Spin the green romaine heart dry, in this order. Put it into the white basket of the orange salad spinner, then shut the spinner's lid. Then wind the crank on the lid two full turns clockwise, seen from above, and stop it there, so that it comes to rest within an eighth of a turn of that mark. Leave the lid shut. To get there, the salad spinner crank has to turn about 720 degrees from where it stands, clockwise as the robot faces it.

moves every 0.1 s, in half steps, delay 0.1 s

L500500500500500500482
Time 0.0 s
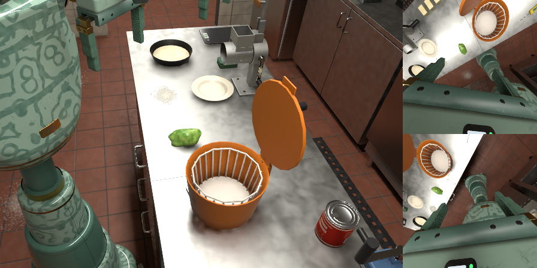C544 R467590398500600500448500414110e421549343 L515601474500600500447500415110e466543527

L497514503500498500500
L492536509500494500500
R497498500 L487562515500488500500
L485584521500482500500
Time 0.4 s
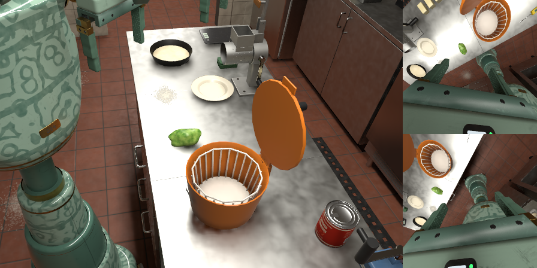C544 R467590398500600500448500414110e421549343 L514609476500600500451500413092e466546530

L482596524500480500500e505556534
L482602524500480500500e505562534
R500500500 L481604523500480500500e504560529
L481604523500480500500e502556525
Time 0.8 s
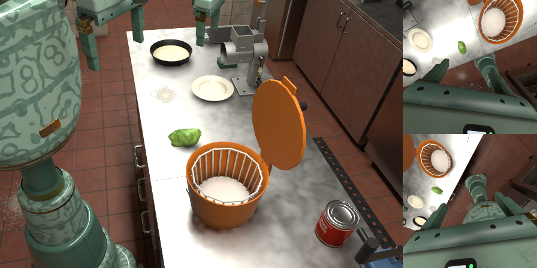C544 R467590398500600500448500414110e421549343 L511630481500600500464500407092e467558536

L482604524500480500500e500550521
L481604526500480500500e501548517
L481604526501480498500
L481602526501480498500
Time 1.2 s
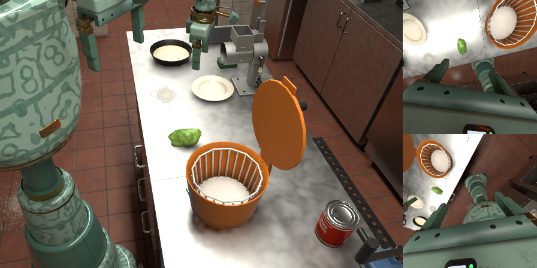C544 R467590398500600500448500414110e421549343 L507652486500600500478500402092e468569540

L481604526500480500500
L481604526500480500500
L481602526500480500500
L481602526501480498500
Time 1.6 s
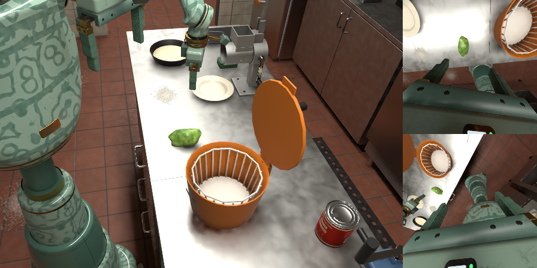C544 R467590398500600500448500414110e421549343 L504674491500600500493500400092e469579541

L481604526501480498500
L481604526500480500500
L481600523500480500500
L483594523501482498500
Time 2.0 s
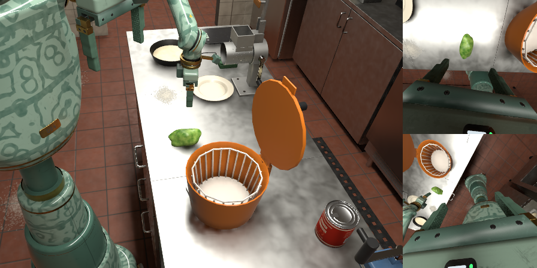C544 R467590398500600500448500414110e421549343 L499698497499600500509500400092e468594542

L484578518501484498500
L488558514500488500500
L494534508
L497514503500498497500
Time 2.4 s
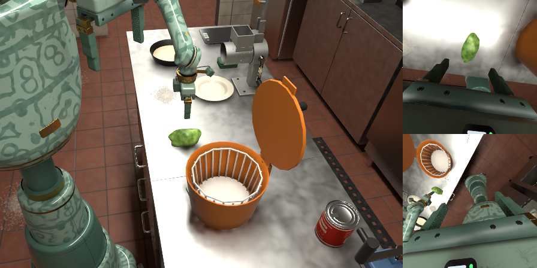C544 R467590398500600500448500414110e421549343 L498708500499600500516500401092e465604541

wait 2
L500498500
hold
L500500500
R500510500e493496502 L500508500e501510498
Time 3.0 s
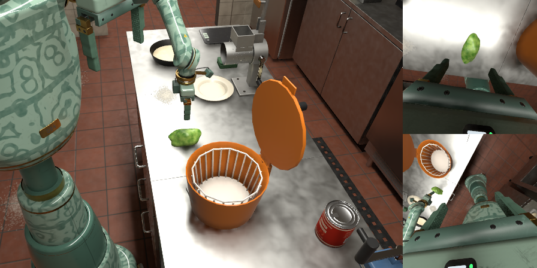C544 R467590398500600500448500414110e421549343 L498709500501600500516500401092e465604542

R500526500e488502505 L500524500e504524498
R498542499e486514504 L500542500e504540498
R498550499e490526502 L499552502e501552498
R500548500e493530502 L500550500e501550498
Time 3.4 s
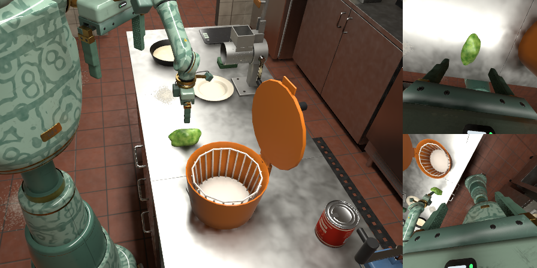C544 R466597398499600499448499414110e419552344 L498715500500600500516500401092e465612541

R500544500e495532503 L500544500e501544498
R500540500e495532503 L500540500e503540500
R498540499e493532502 L497540500e503540500
R497534500e492530503 L498534499e506534500
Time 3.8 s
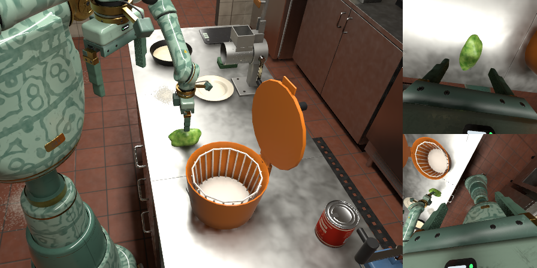C544 R467607398499600500448499414110e418559345 L498725500500600500516500401092e466621541

R499520502e493520505 L500520500e506520500
Re495506503
hold
hold
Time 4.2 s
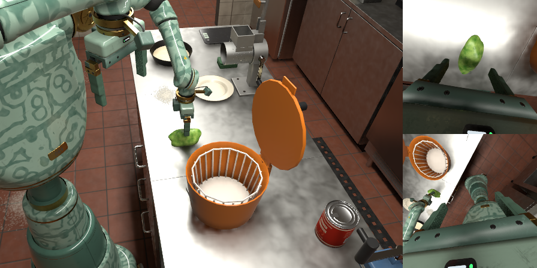C544 R467610398499600499448499414110e417561346 L498729500501600500516500401092e466623541

hold
L500504500502500501497
L504526501502498501500
L509554502499498502497
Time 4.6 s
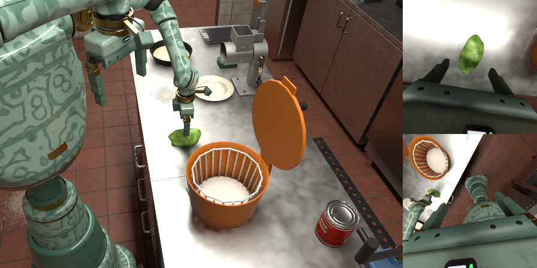C544 R467610398499600499448499414110e417561346 L498729500500600500516500401089e466625541

L506574502
L503580500500500500500
L498568499
L498548499
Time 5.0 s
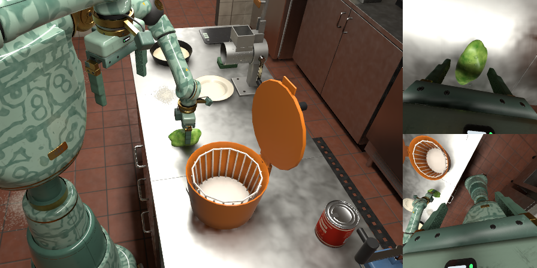C544 R467610398499600499448499414110e417561346 L499745500499600500517500402086e463640536

L500524500
hold
hold
L499500502500500500497
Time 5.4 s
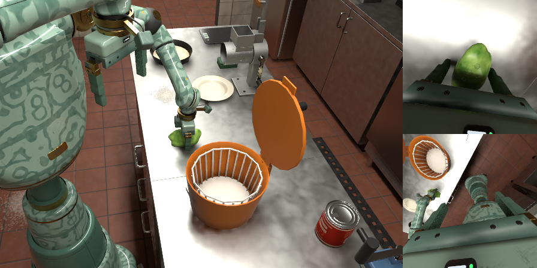C544 R467610398499600499448499414110e417561346 L499749500499600500517500402086e463643535

hold
L498500499500500500497
hold
L500500500500500500497
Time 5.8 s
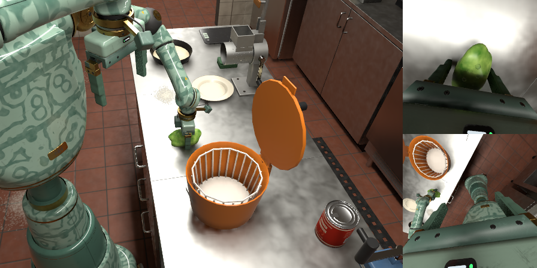C544 R467610398499600499448499414110e417561346 L499749500499600500517500402080e463643535

hold
L500498500500500500497
hold
L500498500501500498497
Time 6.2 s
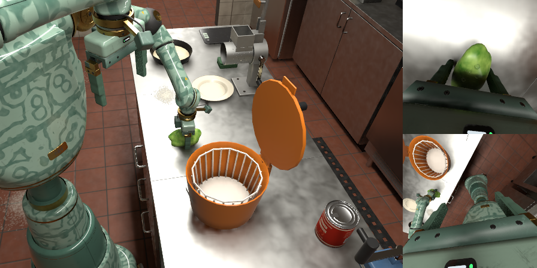C544 R467610398499600499448499414110e417561346 L499749500499600500517500402074e463643535

hold
L497500500500500500497
hold
L497500500500500500497
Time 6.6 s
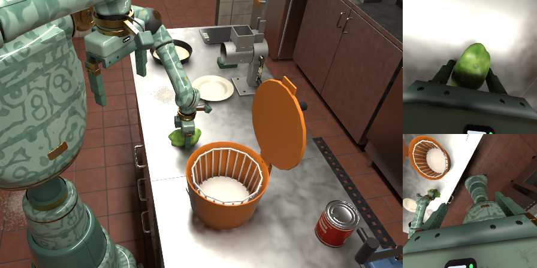C544 R467610398499600499448499414110e417561346 L499749500500600500517500402070e463643535

L500500500500500500497
L500500500500500500497
L500500500500500500497
L500500500500500500497
L500496500500500500496
L500476500500502500500
L500450500500504500500
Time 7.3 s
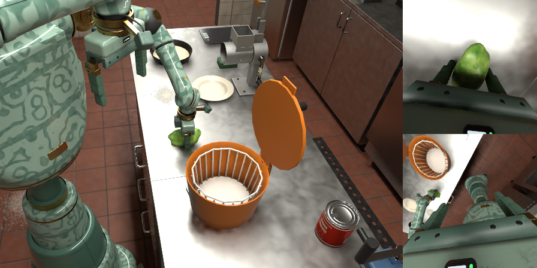C544 R467610398499600499448499414110e417561346 L499749500500600500517500401068e463641536

L500420500500506500500
L501400498500508500506
L503390497499510502500
L505388491500512503500
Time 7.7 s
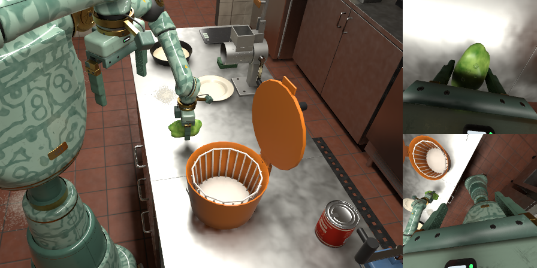C544 R467610398499600499448499414110e417561346 L499732500500600500512500401068e466624541

L511390478500514503500
L518398460500516500500
L529414441500520500500
L537432423499520502500
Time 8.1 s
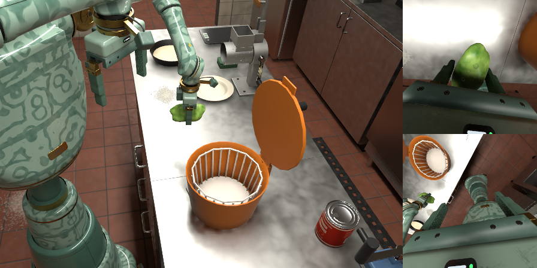C544 R467610398499600499448499414110e417561346 L503708492500600501499501400068e469613541

L544456409499520502500
L549476403500520500500
L552488399498522499500
L550494398498520499500
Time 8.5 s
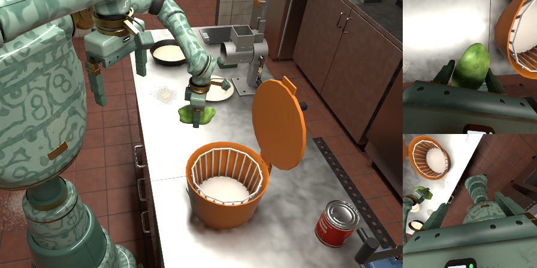C544 R467610398499600499448499414110e417561346 L511702476499600500487500401068e473633532

L547498398501520498500
L547500398501520498500
L549500400500520497500
L549500400500518497500
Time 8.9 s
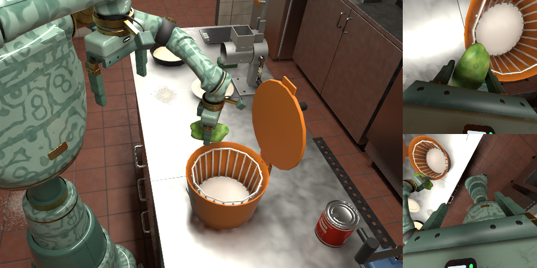C544 R467610398499600499448499414110e417561346 L521702455499600500473500404068e482646511

L548498404501518498500
L543498413500516500500
L533500431498514499500
L523500451500510497500
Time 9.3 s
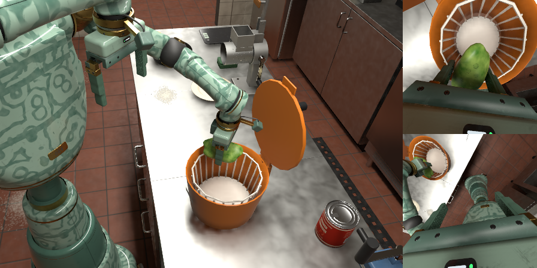C544 R467610398499600499448499414110e417561346 L531702435499600500461500408068e488649491

L512500476
hold
hold
hold
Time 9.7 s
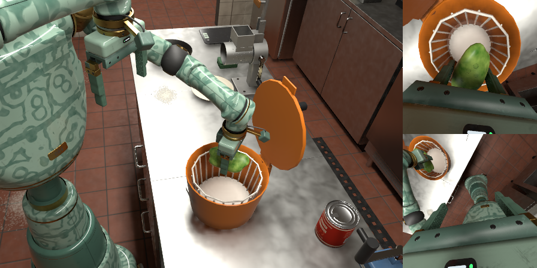C544 R467610398499600499448499414110e417561346 L533702430500600500458500409068e489649487

hold
hold
L499522502
L499548502
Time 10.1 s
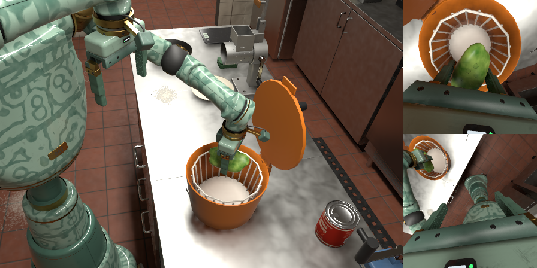C544 R467610398499600499448499414110e417561346 L533704431500600500458500409068e488649487

L499576502
L500592500
L500602500
L499604502
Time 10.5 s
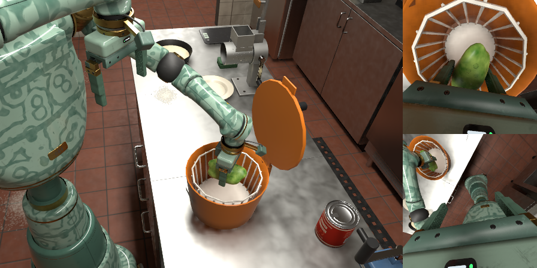C544 R467610398499600499448499414110e417561346 L533722431499600501458500409068e485655482

L499598502
L499588502
L500566500
L500546500498500499520
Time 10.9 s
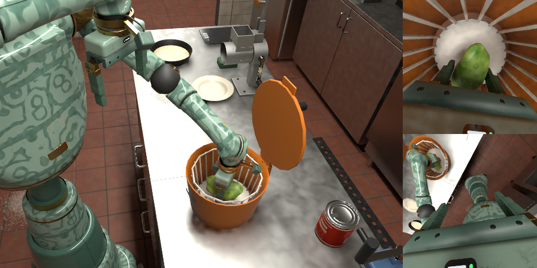C544 R467610398499600499448499414110e417561346 L533741431499600500458500409068e481659473

L500522500
hold
L499500502
hold
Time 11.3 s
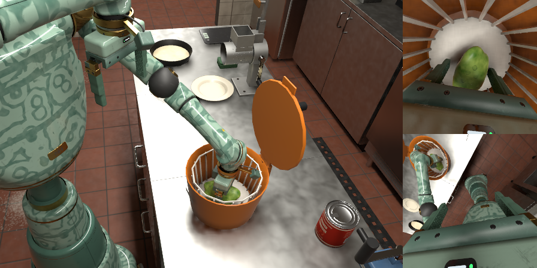C544 R467610398499600499448499414110e417561346 L533744431499600500458499409088e481659471

hold
hold
L500474500
L498448499
L499420502
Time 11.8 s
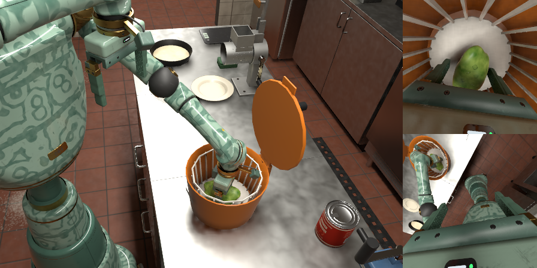C544 R467610398499600499448499414110e417561346 L533740431500600500458500409088e482659475

L499402502
L500390500
L498388499
L500386500503502500500
